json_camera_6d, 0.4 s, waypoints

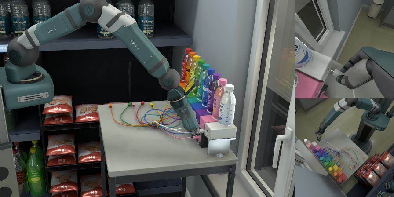R 186 121 1355, 38 50 78, 16 79 -59, 1, tips 16 35 123, 16 57 125, 7 45 63. Base. Camera 752, 1 -92 -39
{"arm": {"position": [0.186, 0.121, 1.355], "rotation": [0.911, -0.348, -0.220, 0.160, 0.791, -0.591], "gripper": 0.001, "thumb": [0.016, 0.035, 0.123], "index": [0.016, 0.057, 0.125], "middle": [0.007, 0.045, 0.063]}, "base": [0.000, 0.000, 0.000]}

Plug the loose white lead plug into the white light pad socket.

{"arm": {"position": [0.193, 0.122, 1.356], "rotation": [0.934, -0.310, -0.175, 0.157, 0.800, -0.580], "gripper": 0.000, "thumb": [0.017, 0.042, 0.121], "index": [0.017, 0.050, 0.123], "middle": [0.007, 0.045, 0.063]}, "base": [0.000, 0.000, 0.001]}
